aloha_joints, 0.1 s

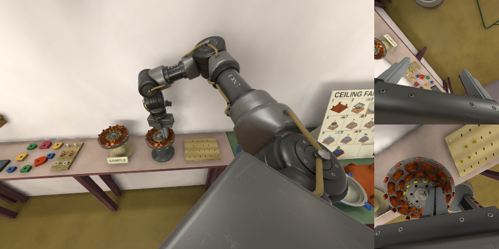R joints 103 36 -121 94 -73 11 23, 527 -339 161, -10 -7 -99, -84 -53 12, 2. L joints 138 10 -137 67 -82 56 129, 583 246 498, 0 0 -100, 0 100 0, 110. Torso joints 790. Base. Head -46 43. Camera 108 -60 691, 51 -53 -68, -72 -69 0
[2.417, 0.183, -2.400, 1.169, -1.431, 0.984, 2.260, 1.00, 1.794, 0.633, -2.104, 1.633, -1.274, 0.195, 0.394, 0.02, 0.790, 0.000, 0.000, 0.000, -0.804, 0.752]

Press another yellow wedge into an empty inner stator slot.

[2.416, 0.183, -2.400, 1.169, -1.431, 0.984, 2.260, 1.00, 1.793, 0.634, -2.105, 1.627, -1.273, 0.201, 0.388, 0.15, 0.790, 0.000, 0.000, 0.000, -0.804, 0.752]
